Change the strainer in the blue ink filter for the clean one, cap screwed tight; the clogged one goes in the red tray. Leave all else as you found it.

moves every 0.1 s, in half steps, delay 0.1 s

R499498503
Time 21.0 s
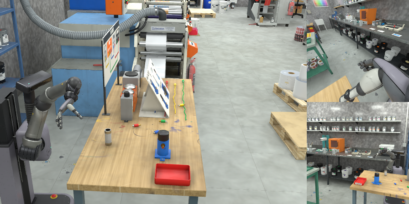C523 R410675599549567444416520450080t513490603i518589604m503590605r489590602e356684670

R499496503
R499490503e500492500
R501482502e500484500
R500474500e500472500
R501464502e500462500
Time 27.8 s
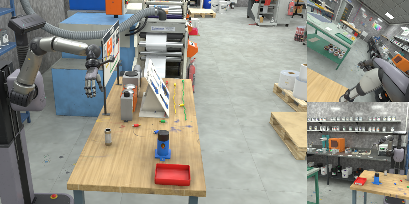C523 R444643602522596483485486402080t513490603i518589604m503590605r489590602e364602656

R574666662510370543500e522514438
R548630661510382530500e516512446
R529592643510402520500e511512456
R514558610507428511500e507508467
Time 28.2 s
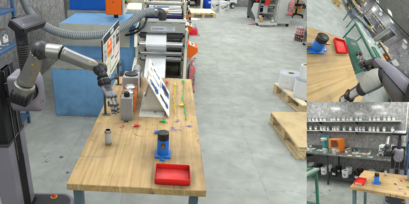C523 R456671626503600497555496417080t513490603i518589604m503590605r489590602e369604647

R505532569505456505500
R501514535
hold
R499500504500498500500
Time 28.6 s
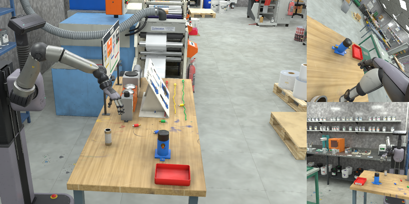C523 R457677638500600500574500433080t513490603i518589604m503590605r489590602e369605643

R499498502
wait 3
R499496502
hold
R497496505
hold
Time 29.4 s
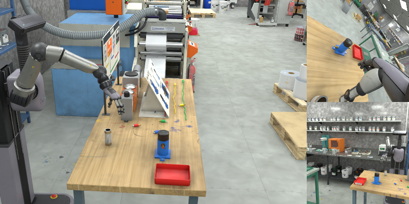C523 R457676638500600500575500433080t513490603i518589604m503590605r489590602e369605642

hold
R499498502
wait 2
B503496503
B509488508
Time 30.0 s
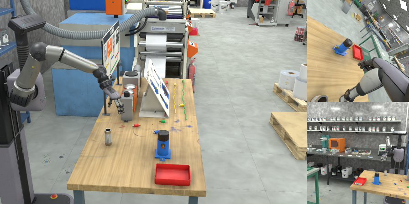C523 R457676638500600500575500433080t513490603i518589604m503590605r489590602e369605643

B516477514
B523468519
B529460524
B534453528
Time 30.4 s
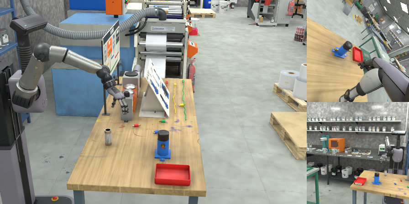C523 R464676636500600500577500436080t513490603i518589604m503590605r489590602e377605637

B538448532
B540445534
B541444535
B541445534
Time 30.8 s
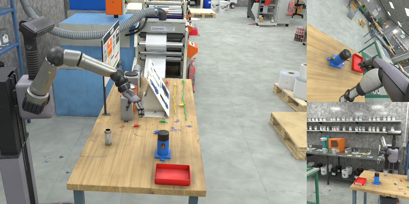C523 R484676628500600500582500443080t513490603i518589604m503590605r489590602e397605622

B540447533
B536451530
B531457527
B526465522
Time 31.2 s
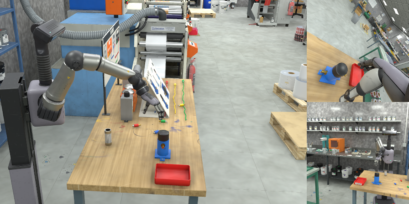C523 R507676622500600500587500451080t513490603i518589604m503590605r489590602e420605608

B519473517
B512483510
hold
hold
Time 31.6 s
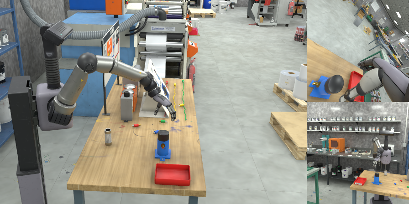C523 R519677620500600500590500456080t513490603i518589604m503590605r489590602e432605601

hold
hold
hold
hold
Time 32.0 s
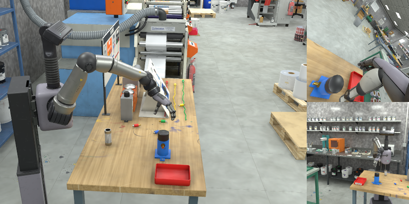C523 R518676621500600500590500456080t513490603i518589604m503590605r489590602e433605601

hold
hold
hold
Rr500499500
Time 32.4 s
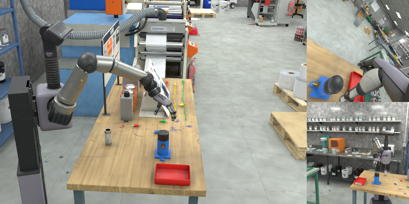C523 R519676620500600500590500456080t513490603i518589604m503590605r489590602e433605601

Ri501500500m501500500r500483501
Ri502500500r501456489
Rm502500500r502447464
Rr502463455
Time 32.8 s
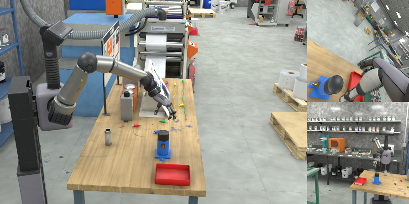C523 R519676620500600500590500456080t513490603i519589604m504590605r490559599e433605601

Rr501486465
hold
Rr500500495
R498502502500502500500t500504501i500496501m500496500
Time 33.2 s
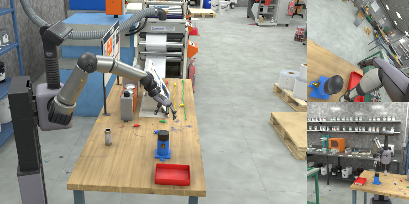C523 R519676620500600500590500456080t513489603i520589604m505590605r491534557e433605601

R498524500500510500500t500507502i500494502r500500498
R498550498500522500500t500502501i500497501m500497500r500500499
R496572498500530500500t500501500m500498500
R496578498500534500500m500499500
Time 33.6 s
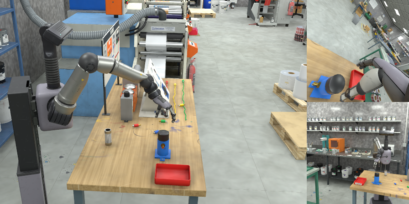C523 R519681620500600500586500450079t513493604i520585606m505586605r491534555e434606603

R496580498500534500500
R496576498500540500500e534532552
R498554498498562500500e536540556
R498530498498590500500e540548556
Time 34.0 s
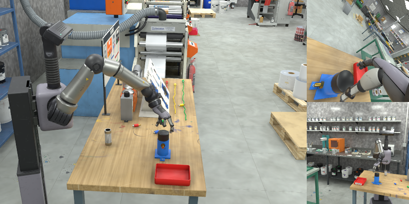C523 R518694619500600500574500433079t513493604i520585606m505585605r491534555e438610613

R498510500498610500500e544558556
R498502502500620500500e550568546
R496500502500622500500
R496498502500622500500
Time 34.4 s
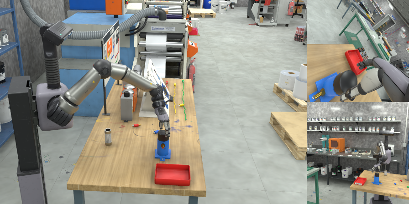C523 R519696619500600500522500403078t513494604i520585606m505585605r491534555e446618621

R496498502500622500500
R496498502500618500500
R498498500500598500500
R498498500500576502500
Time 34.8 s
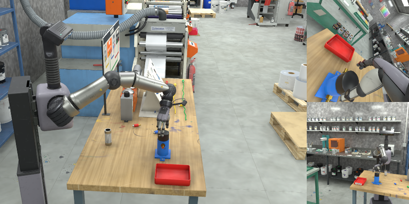C523 R518696619501600500456500410079t513494604i520585606m505585605r491534555e456633624

R496498500500558502500
R494498500500552500500
R494500498500546500500e520552492
R496498500500534500500
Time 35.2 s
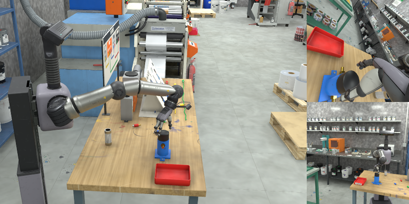C523 R518696619500600500427500431079t513494604i520585606m505585605r491534555e462645621

hold
hold
hold
R496498500
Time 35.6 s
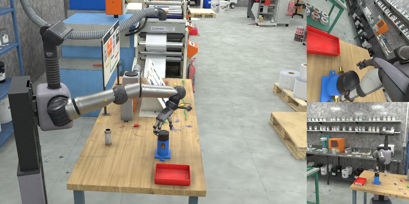C523 R518696619500600500420500440079t513494604i520585606m505585605r491534555e464650621

hold
hold
hold
R498508510t500506500i500496500m500495500
R498520516
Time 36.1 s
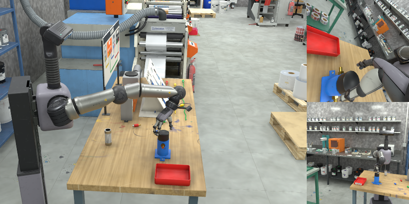C523 R518696619500600500420500440079t513494604i520585606m505585605r491534555e463650621

R498530516t500506500m500495500
R498534510t500506500i500497499m500495500
R498530504t500506500i500496500m500495500
R496526502t500506500i500496500m500495500
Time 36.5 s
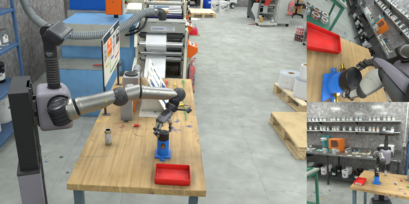C523 R518700621500600500420500440066t513501604i520580606m505579605r491534555e464653622

Rt500506500i500495500m500495500
Rt500505500m500495500
R498500500t500505500i500496500m500495500
Rt499500500i500495500m500499500
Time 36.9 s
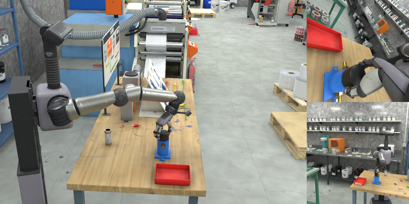C523 R518704621500600500420500440054t513507604i519574605m505573605r491534555e464653622

Rm500501500
Rt500507500i500498500m500497500
Rt501520498i500493500m500491499r500500498
Rt503531494i499487499m500485497
Rt503533493i499484499m500484497r500500497
Rt503532492i499483498m500483496
Rr500500498
Rr500500498
Rr500500498
hold
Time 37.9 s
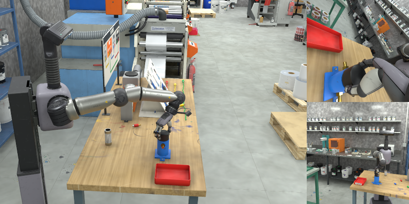C523 R518704621500600500420500440050t513510605i520572605m505572605r491534551e464654622

Rr500501498
hold
hold
Rt502533491r500501498
R496498500
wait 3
